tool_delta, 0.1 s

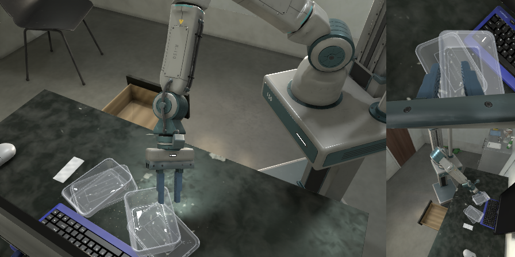R -68 680 437, -3 72 -70, -93 -28 -25, 30. Camera 1541, -1 71 70, 100 1 0

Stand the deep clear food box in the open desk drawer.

R493490531499500499500
